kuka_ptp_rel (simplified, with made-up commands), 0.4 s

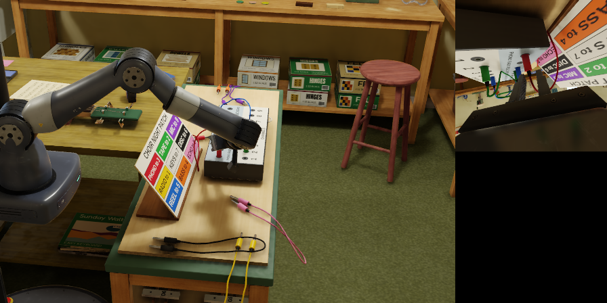R joints -7 68 49 50 92 -126, 576 240 126, -42 72 -55, -86 -51 -2, 24. Torso joints 529. Base. Camera 772 -1329 998, -9 86 -49, 99 12 2

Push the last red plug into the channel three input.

PTP_REL {A1 3.65, A2 -1.18, A3 -5.54, A4 -1.57, A5 6.58, A6 2.78}
